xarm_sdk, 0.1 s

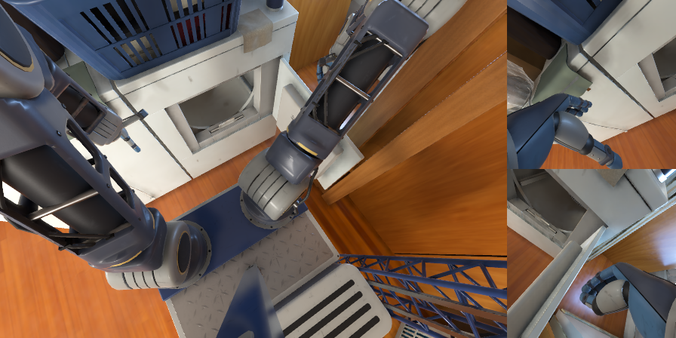R 480 -553 810, -34 9 -94, 91 -23 -35, 0, tips 13 35 102, 17 45 104, 3 46 104, -10 49 102. L 571 137 869, -8 -3 -100, -95 -32 8, 81, tips 13 10 103, 18 -89 104, 3 -89 105, -11 -90 102. Camera 110 -29 1427, 31 -19 -93, -51 -86 0
right.set_servo_cartesian([479.6, -553.3, 810.0, -159.4, -0.3, 75.5])
right.set_gripper_position(0)
right.move_thumb(13.2, 35.4, 102.0)
right.move_index(17.2, 45.0, 103.7)
right.move_middle(3.3, 46.1, 104.1)
right.move_ring(-10.3, 48.6, 102.3)
left.set_servo_cartesian([570.5, 137.2, 869.4, 175.4, -0.1, -71.6])
left.set_gripper_position(850)
left.move_thumb(12.6, 10.3, 103.3)
left.move_index(17.8, -89.0, 104.3)
left.move_middle(3.4, -89.5, 105.3)
left.move_ring(-10.6, -90.1, 102.1)

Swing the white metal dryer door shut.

right.set_servo_cartesian([472.2, -584.1, 786.4, -159.7, -0.2, 73.1])
right.move_thumb(14.1, 42.9, 99.9)
right.move_index(17.2, 41.2, 102.6)
right.move_middle(3.3, 43.9, 103.8)
right.move_ring(-10.3, 49.3, 102.3)
left.set_servo_cartesian([570.6, 137.3, 869.4, 175.4, -0.1, -71.6])
